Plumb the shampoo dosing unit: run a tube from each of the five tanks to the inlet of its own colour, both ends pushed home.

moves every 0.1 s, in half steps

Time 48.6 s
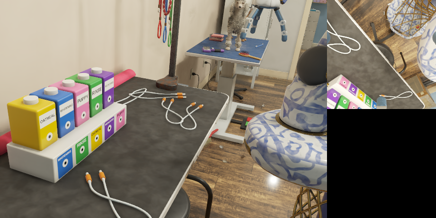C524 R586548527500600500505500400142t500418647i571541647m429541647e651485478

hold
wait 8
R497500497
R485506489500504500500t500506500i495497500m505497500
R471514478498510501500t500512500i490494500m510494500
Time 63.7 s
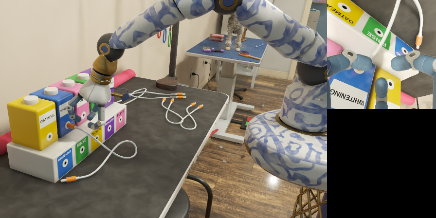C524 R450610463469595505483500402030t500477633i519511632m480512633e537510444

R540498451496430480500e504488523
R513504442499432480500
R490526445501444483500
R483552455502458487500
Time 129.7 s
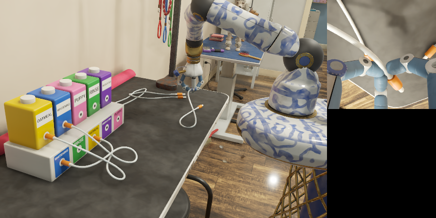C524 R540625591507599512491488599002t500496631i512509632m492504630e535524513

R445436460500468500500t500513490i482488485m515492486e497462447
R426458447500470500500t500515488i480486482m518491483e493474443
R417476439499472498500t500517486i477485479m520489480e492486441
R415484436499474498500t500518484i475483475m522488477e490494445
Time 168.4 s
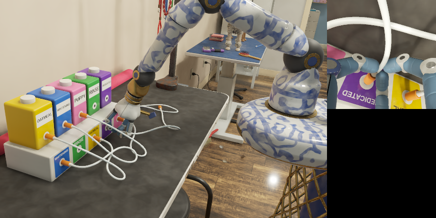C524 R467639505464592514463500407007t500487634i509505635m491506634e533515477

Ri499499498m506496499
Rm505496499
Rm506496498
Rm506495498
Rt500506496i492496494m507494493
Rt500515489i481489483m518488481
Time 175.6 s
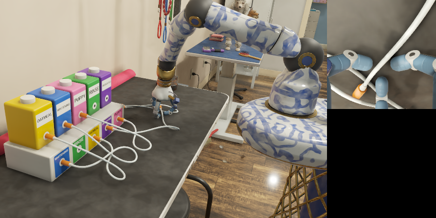C524 R506647567496599513401498486025t500480633i518510632m483511633e530529504

Rt500505500m505497500
Rt500504500i496498501m505497500
Rt500504500i496498501m505497500
Rm505497500
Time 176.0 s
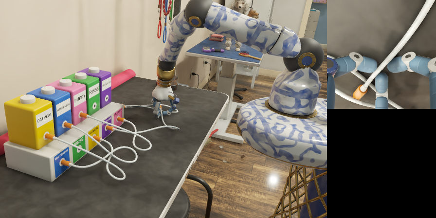C524 R506647567496599513401498486014t500485633i514509632m489507633e530530504

Rt500504499i496498500m505497499
Rt500504500i496498500m505497499
Rt500504500i496498501m505496499
Rt500505500i496497501m505496499
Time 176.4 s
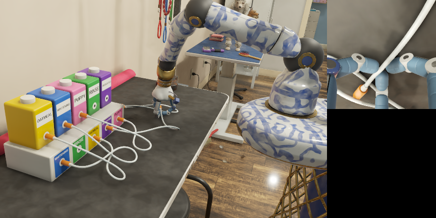C524 R506647567496599513401498486009t500487633i512508633m491506635e530530504

Rt500500499i496497500m501499498
Rt500501499i499499499m503498498
Rt500505496i495497496m507495494
Rt500508495i491495494m511493492
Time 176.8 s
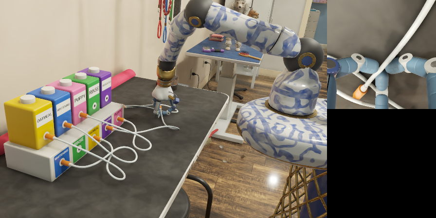C524 R506647567496599513401498486008t500488633i511507632m492505634e530530504

Rt500510494i489493492m514491489
hold
Rm512492491
R500502500
R500504500
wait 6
R500506500
R500498497
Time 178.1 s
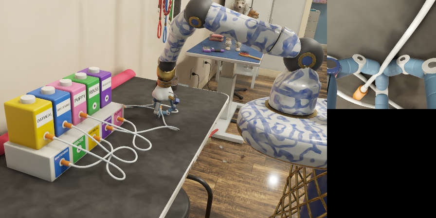C524 R506648567496599514401498486004t500489632i508506630m493505633e530530504

R501488492
R500478482500496500500
R498472470500492500500e504474473
R495480460500484500500t500506497i495496497m509494494e503474469
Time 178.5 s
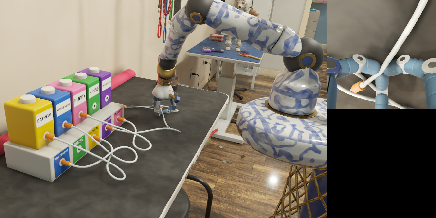C524 R506645564496599514401498484004t500489632i508506630m493505633e530526501

R490490451500476500500t500504499i498498499m506496496
R490498451500476500500
R494508455500480500500
R497514466500488500500
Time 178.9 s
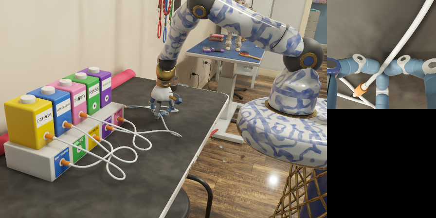C524 R504643555494599513405498469005t500489633i509507631m493506634e531521496

R502518475
R506516485t500503498i499498498m504496496
Rt500497499i504500500m497500498
R502502499t500491500i509504501m490504499
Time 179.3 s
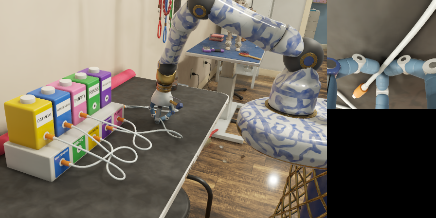C524 R505647550493599513406498466006t500488632i509507631m493506633e531522495

Rt500489500i511505501m487505499
Ri509504501m489505500
Rt500496500m494503500
Ri502501500m498501500
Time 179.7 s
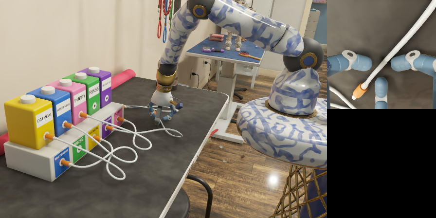C524 R505647550493599513406498466030t500477632i520511632m480511632e531522495

hold
R498490501
R500476503
R504464507
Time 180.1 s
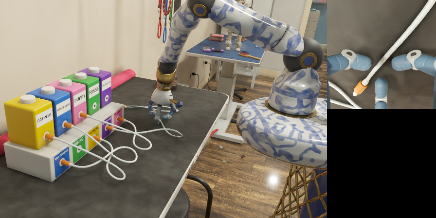C524 R505644550493599513406498466031t500476632i520512632m480511632e531520495

R509458516
R513462518e510480499
R511472517e507486499
R506486510
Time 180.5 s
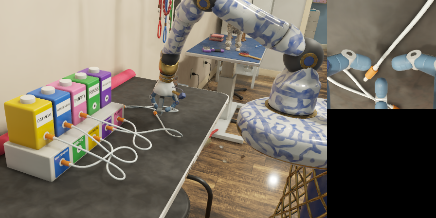C524 R507637553493599513406498466031t500476632i520512632m480511632e534516495

hold
hold
hold
R493512504500502500500
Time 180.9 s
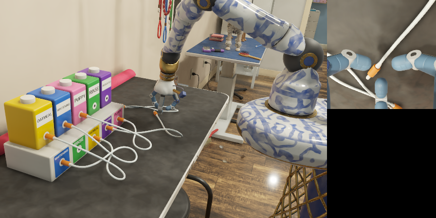C524 R507636554493599513406498466031t500476632i520512632m480511632e534515495

R483524511500504500500
R478534514500506500500
R478536514500508500500
R485532510500506500500
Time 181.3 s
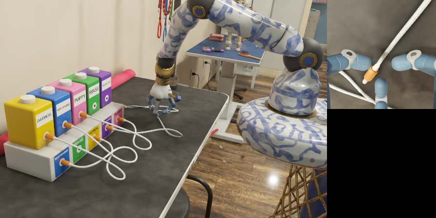C524 R503643557494599513405498470031t500476632i520512632m480511632e531523497

R491526508
R495522507
R498518504
R498510501
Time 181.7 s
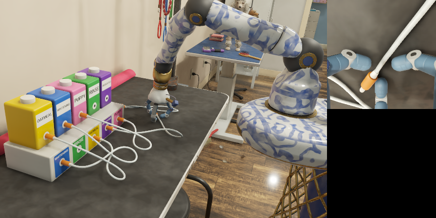C524 R502647558494599513404498471031t500476632i520511631m480511632e529527499

hold
R500506500t500505501i497499502m504498501
hold
R501508502m504498500
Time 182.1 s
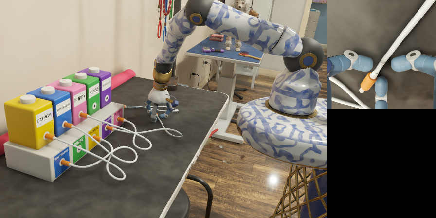C524 R502647558494599513404498471026t500480632i519511631m482510633e530527499

R500508503t500504500i497498501m505497499
Rm505497499
Rt500503500i497498501m505498500
Rt500503500m504498500
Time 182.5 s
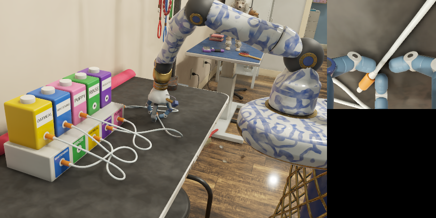C524 R502648558494599513404498471018t500483632i516510631m488507632e529527499

Rt500503501i497498502m504498500
Rt500503501m504497500
Rt500504501m504497500
Rt500504500i497498501m505497499
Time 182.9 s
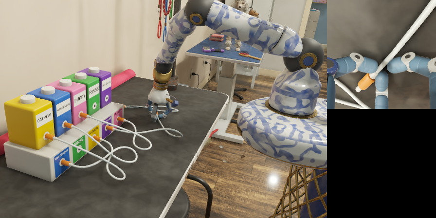C524 R502648558494599513404498471011t500486633i514508632m491506633e530527499

Rt500504500i497498501m501499499
Rt500499500i497498501
Rt500499500i497498501
Ri496498501
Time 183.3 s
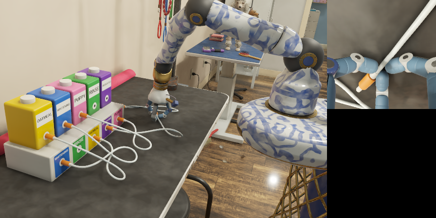C524 R501648558494599513404498471010t500486632i512507632m491506633e529527499

Ri496498501
hold
Ri496498501
hold
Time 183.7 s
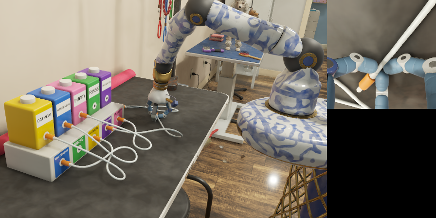C524 R501648558494599513404498471008t500485632i510506632m491506633e529527499

hold
Ri496498500
hold
hold
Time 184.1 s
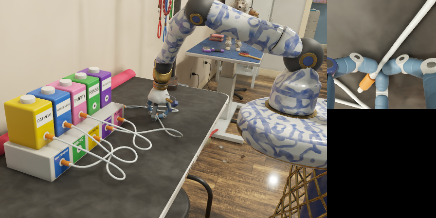C524 R501648558494599513404498471007t500485632i508505632m491506633e529527499

Ri496498500
hold
Ri498499500
Rt500509495i490494492m512492491
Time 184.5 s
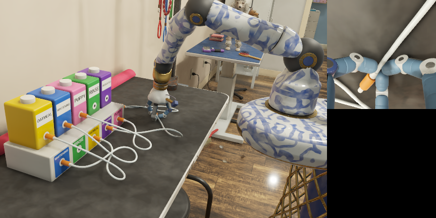C524 R501648558494599513404498471007t500485632i508505632m491506633e529527499

Rt500517488i480488480m521487478
Rt500522482i475485470m526484468
Rm524484471
Rt500521484i476485472m523485473
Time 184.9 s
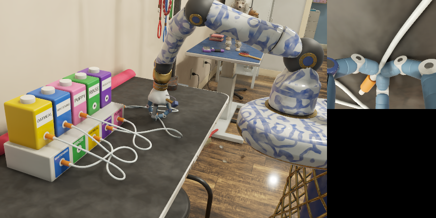C524 R502648558494599513404498471001t500488630i506504630m495505630e529528499

hold
R500506500i475485472m524484472
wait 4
R500508500
hold
hold
R500502500
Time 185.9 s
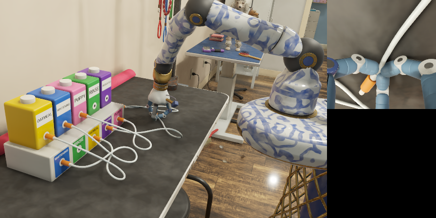C524 R502648558494599513404498471001t500488631i506504630m495505630e529528499

R500494500
R500480500
R501464502t500520484i476485473m523485474e504482483
R501458502t500517488i479487479m520487480e504480483
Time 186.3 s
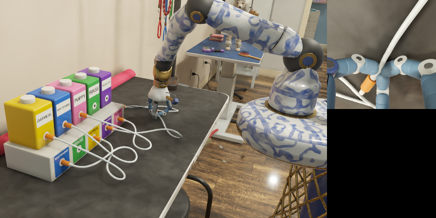C524 R502644558494599513404498471001t500488631i506504631m495505630e530525498

R500462500t500514491i483489484m516489485e505478488
R500474500t500510494i487492489m512491490e505484493
R500488500e503494497
R500496500
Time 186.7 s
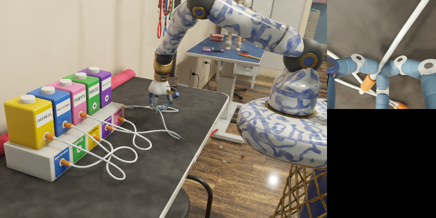C524 R502638558494599513404498471002t500487632i506504631m495505631e531522496

Rt500511493
hold
R500490500
R500470500
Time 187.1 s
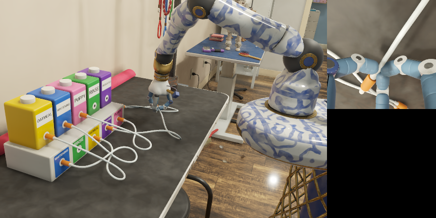C524 R502637558494599513404498471002t500487632i506504631m495505631e531521495

R495448491499496498500
R485432476499486498500
R471434454499474498500
R458446428499460498500t500513492i484490486m515489486
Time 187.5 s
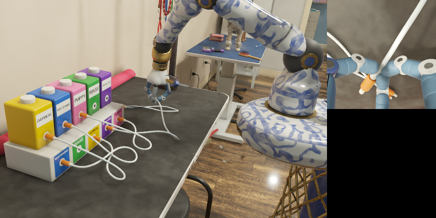C524 R498625553493599512408498462002t500487632i506504631m495505631e535513490

R449460415499452498500t500515489i482489482m517488482e511474451
R444462409499448498500t500517487i479487479m520487479
R444464412499446498500
R440466417499446498500t500513491i484490485m515489485
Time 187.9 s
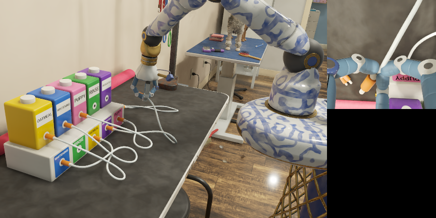C524 R488618536491599509425499434001t500488632i506504631m495505631e537508481

R433470436499448498500t500511493i487492489m512491489
R426482471499450498500
R432504497499458498500
R452530509498472501500t500512492i485491487m514490487e473548523
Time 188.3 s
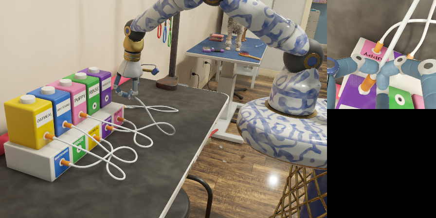C524 R471613526491600505458501409002t500487632i506504632m495505631e535512482

R475540508498486501500t500514490i483489484m516489484e479540515
R491536505t500517488i480488480m519487480
R498522501t500516488i481488481m518487481
Rt500513492i485490487m514490487
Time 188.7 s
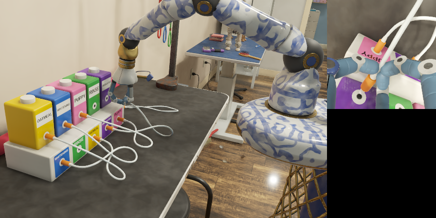C524 R468621526491600503464500407001t500488632i506504632m495505631e532518484

R501502502t500511493i487491489m512491489
hold
hold
R500498500
R496498501
